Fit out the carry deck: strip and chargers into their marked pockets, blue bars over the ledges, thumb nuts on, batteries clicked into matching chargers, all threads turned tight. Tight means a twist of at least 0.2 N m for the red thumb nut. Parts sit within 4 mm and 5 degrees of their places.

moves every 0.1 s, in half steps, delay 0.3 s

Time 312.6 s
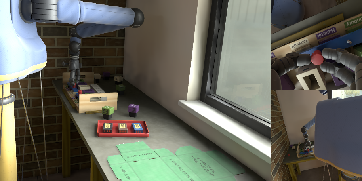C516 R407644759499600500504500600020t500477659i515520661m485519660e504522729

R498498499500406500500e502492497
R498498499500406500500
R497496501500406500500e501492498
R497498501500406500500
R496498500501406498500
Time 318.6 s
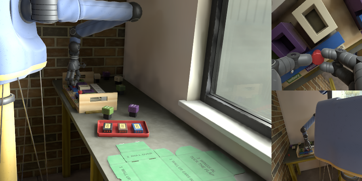C516 R407644760500600499462499407015t500480658i515518661m485516660e500513734

R499498495500592500500e510512487
R499498495499592497500
R499498495498594499500
R498498496498594499500e508512491
R496498495498592499500
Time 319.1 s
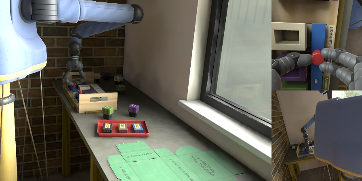C516 R407644760499600500404499472015t500480658i515518661m485516660e502517731

R496496495498592499500t500514492i500486492m500489494e504512493
R496496495500594500500t500513493i500488493m500490495
R496498495500596500500t500515492i500486492m500488494e502510492
R495498497498594499500t500516491i500485491m500486493
R495496497498594499500
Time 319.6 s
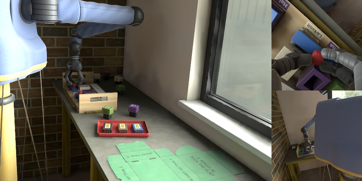C516 R407645760499600500418499557015t500480658i515518661m485517660e503520730

R494496499500594500500e505514491
R496496500500564500500
R500496500500526500500
hold
hold
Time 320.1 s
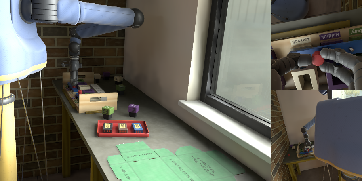C516 R407645759500600501493499600014t500480658i515516660m485517660e503523729

Rt500510495i500492496m500491496
Rt500502499i500498499m500498499
Rt500499500i500501500m500501500
Rt500498500i500503500m500502500
Rt500497500i500504500m500503500
Rt500494501i500508500m500506500
Rt500493501i500508499m500506500
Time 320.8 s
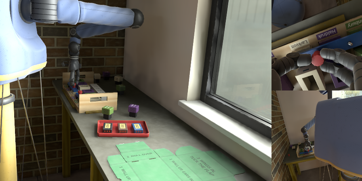C516 R407645759500600501503499600016t500479658i515516660m485519660e503523729

Rt500496500i500507499
Rt500500499i500503499m500504500
Ri500500501m500503500
Rt500501500i500499500
hold
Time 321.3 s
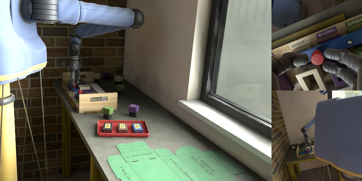C516 R407644759500600501504499600031t500471659i515526660m485524660e504523729

hold
R497476498t500499500i500501500m500502500e502464501
R497452501500498500500e498428508
R493434515498490499500m500501500
R488430528498480499500m500499500e492440509
R487444541500472500500
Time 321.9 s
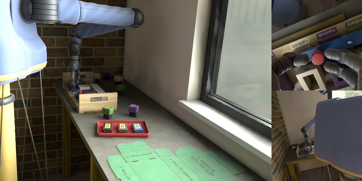C516 R407643759500600501504499600031t500473659i515526660m485527660e503520729

R484464549500466500500
R485480552500464500500
R485486552500464500500
R485490552500464500500
R484492549500464500500e480488521
